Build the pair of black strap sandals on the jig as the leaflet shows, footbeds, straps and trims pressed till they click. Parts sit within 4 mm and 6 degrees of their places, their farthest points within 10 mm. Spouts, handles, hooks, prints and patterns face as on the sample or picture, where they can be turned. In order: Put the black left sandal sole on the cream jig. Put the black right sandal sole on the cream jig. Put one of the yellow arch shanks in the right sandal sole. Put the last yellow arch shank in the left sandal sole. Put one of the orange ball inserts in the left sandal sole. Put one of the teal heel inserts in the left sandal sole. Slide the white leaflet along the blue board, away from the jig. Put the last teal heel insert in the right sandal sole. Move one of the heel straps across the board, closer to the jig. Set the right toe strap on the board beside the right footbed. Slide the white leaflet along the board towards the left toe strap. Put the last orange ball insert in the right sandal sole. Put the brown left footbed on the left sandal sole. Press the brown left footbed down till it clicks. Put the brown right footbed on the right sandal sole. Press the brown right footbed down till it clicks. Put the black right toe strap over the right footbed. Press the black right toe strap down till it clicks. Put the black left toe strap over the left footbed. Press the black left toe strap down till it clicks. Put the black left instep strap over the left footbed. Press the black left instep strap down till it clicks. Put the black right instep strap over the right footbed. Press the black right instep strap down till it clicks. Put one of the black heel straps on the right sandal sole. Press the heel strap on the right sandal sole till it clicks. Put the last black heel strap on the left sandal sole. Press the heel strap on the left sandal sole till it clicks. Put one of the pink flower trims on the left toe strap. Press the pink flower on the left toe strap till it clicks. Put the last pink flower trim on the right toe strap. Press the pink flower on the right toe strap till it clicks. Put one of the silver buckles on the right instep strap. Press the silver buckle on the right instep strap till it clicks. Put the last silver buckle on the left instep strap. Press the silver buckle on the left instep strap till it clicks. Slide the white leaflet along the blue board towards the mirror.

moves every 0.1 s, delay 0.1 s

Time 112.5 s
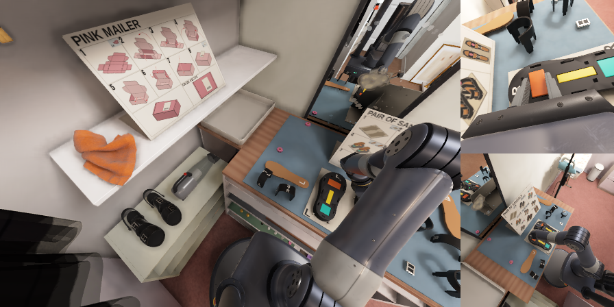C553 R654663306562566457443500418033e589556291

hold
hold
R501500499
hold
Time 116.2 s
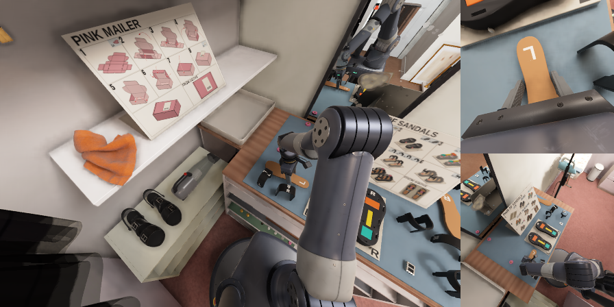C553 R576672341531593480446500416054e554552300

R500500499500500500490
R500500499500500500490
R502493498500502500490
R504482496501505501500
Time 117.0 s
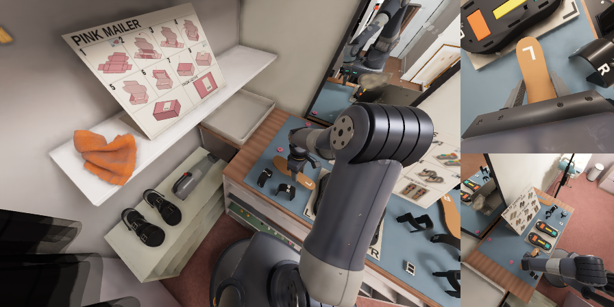C553 R582660335521595478422502437053e559544291

R523487478503532503500
R523490477502532503500
R522493478501532502500
R522495478500532502500
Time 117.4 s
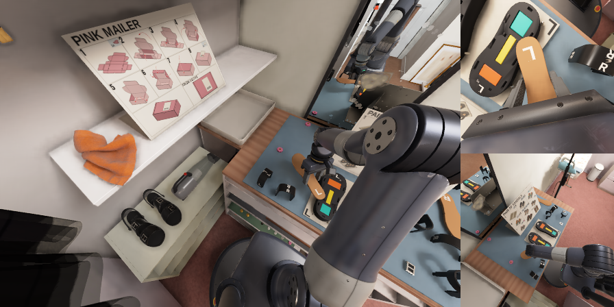C553 R592656326505597475402500480053e567541284

R523496478498533502500
R523498478497532502500
R523501478495532501500
R522504478494532501500
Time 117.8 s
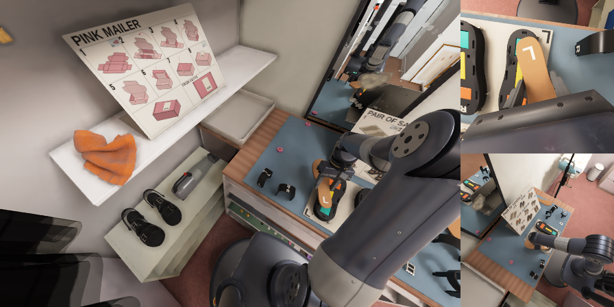C553 R602656317489595472404498529053e577542281

R519508481494527501500
R514512486495519500500
R508511492497511500500
hold
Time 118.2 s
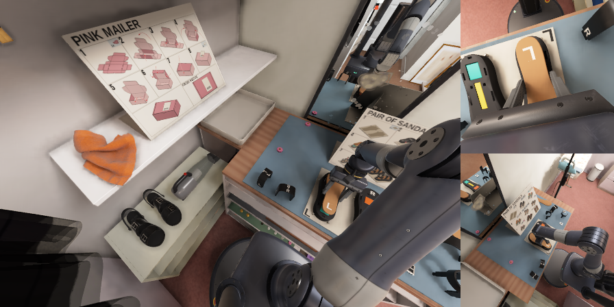C553 R608660311479593470418500557053e584546282

hold
hold
R499502500
R498504501
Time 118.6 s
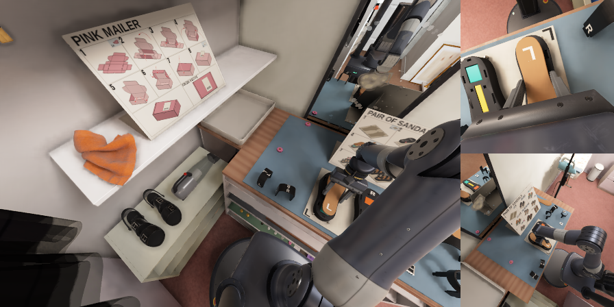C553 R608661311479593470418500557053e585546282

R499506500
R499506500
R500505499
R500503499
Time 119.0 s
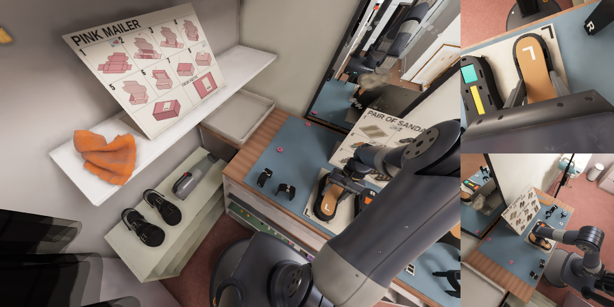C553 R608663312479593470418500557053e585547283

hold
hold
hold
R500499499500500501510
R500499499500500501507
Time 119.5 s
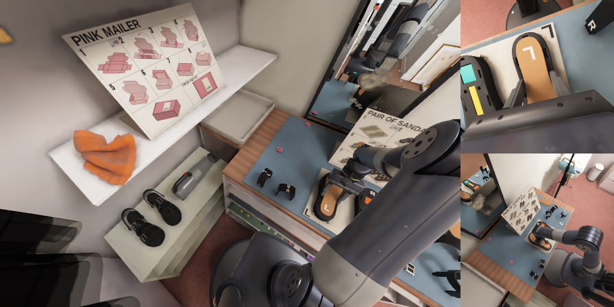C553 R608664312479593470418500557054e586548283

hold
hold
R500495500501500499500
R502487502503500497500
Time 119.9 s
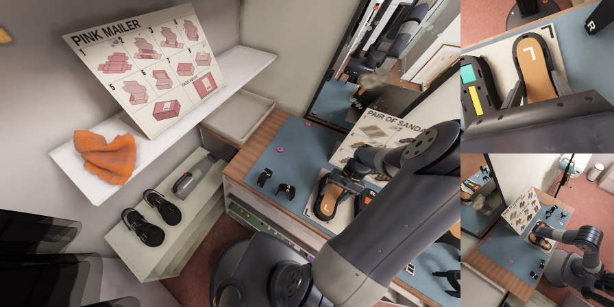C553 R608663312478593470418499557060e585547283

R507486509509500493500
R514492519517500488500
R516498522520500486500
R515503519518500488500
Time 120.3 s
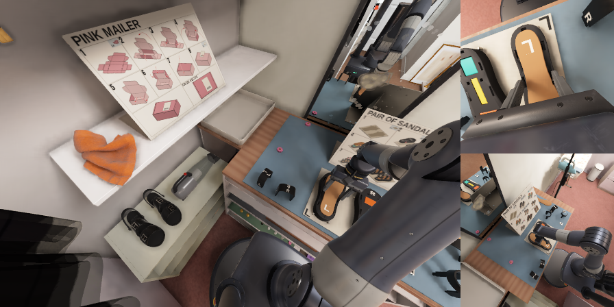C553 R612659318491599486418500557060e581541277

R510504512512500492500
R504502505505500496500
hold
hold
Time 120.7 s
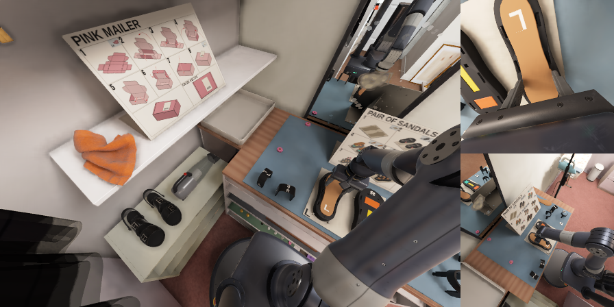C553 R615661322501600501418500557060e580540276

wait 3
R500500500
hold
R500500499
hold
hold
R500499499501500500476
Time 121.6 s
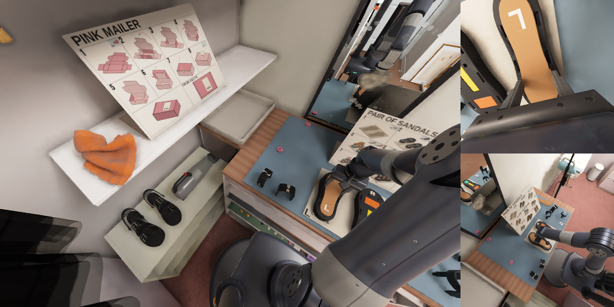C553 R615661322501600501418500557060e580540276

hold
R500500499500500500500
hold
hold
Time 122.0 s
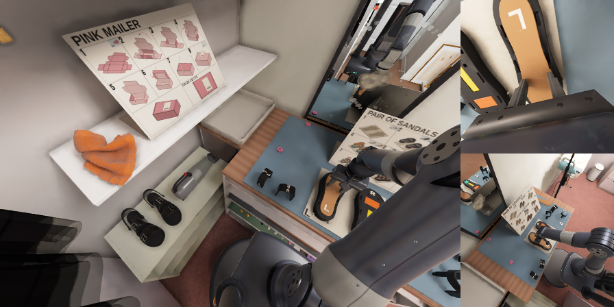C553 R615661322501600501418500557036e580540276

hold
R500500500
R501505499
R501510498500500501500
R500513498
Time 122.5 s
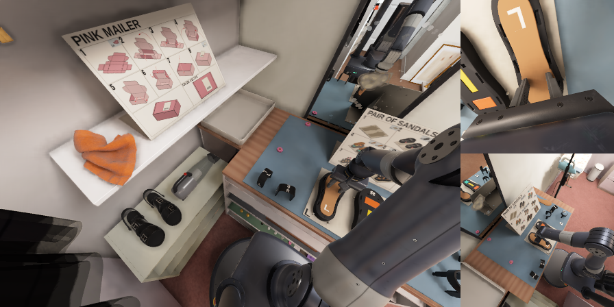C553 R616663322500600501418500557036e581541277

R500516499
R500518499
R500520499
hold
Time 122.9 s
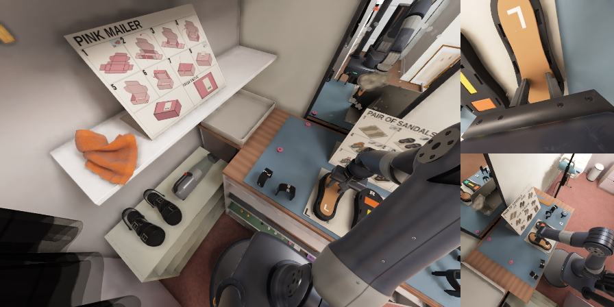C553 R616663323500600501418500557036e582542278

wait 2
R500517499
R500512499
R500505499
R500499499
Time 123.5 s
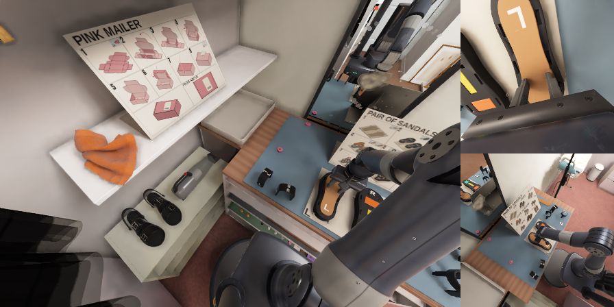C553 R616663322500600500418500557036e582541277

R500494499
R500494499
hold
R500499499
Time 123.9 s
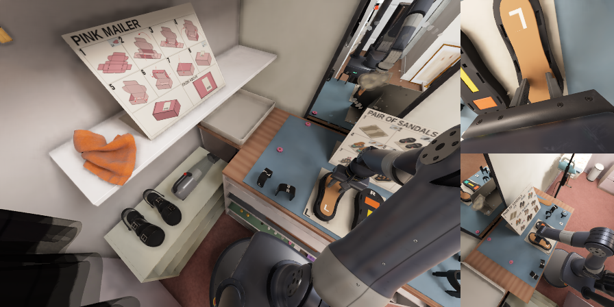C553 R616661322500600501418499557036e581541276

hold
R500497499
R500487499
R500477500
R500472499
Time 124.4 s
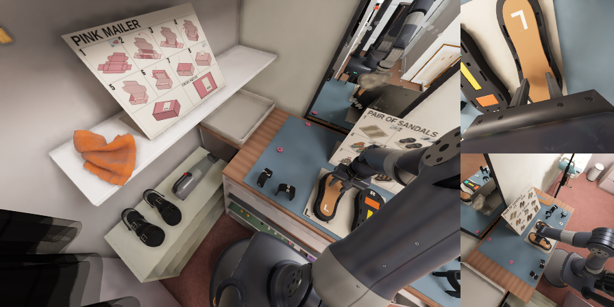C553 R616656322500600501418499557036e579538274

R500473499
R500483499
hold
hold
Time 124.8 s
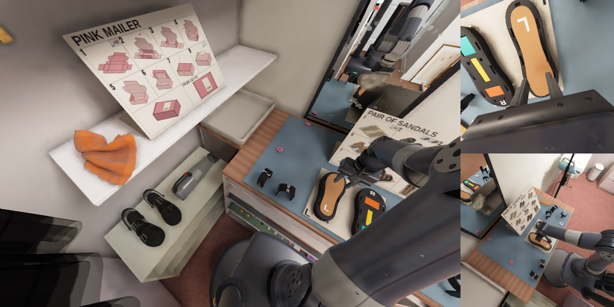C553 R616649322500600501418499557036e576536270

hold
B500498500
B500491500
R500499499 B500481500
B500472500
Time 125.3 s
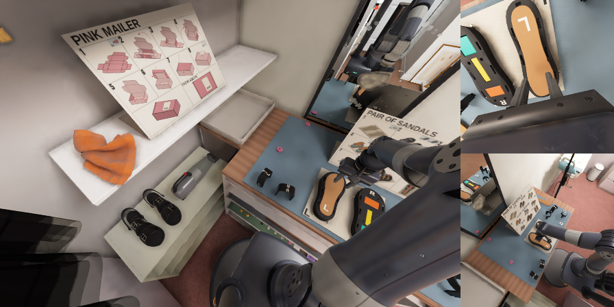C553 R616649322500600501418500557036e578536269

B500463500
B500454500
B500446500
B500442500
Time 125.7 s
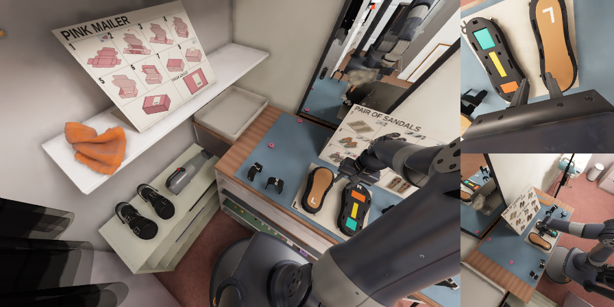C553 R616649322500600501418499557036e579536268

B500437500
B500434499
B500430499
B500430500
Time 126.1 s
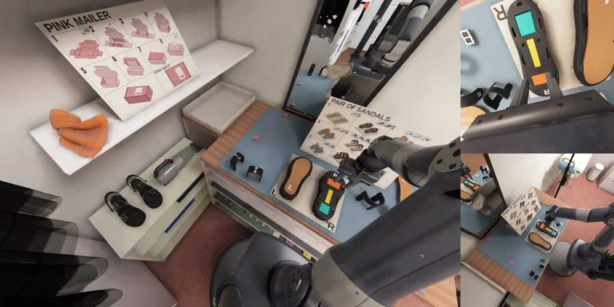C553 R616649322500600501418499557036e579536268

R500500499 B500432500
B500435500
B500438500
B500444500
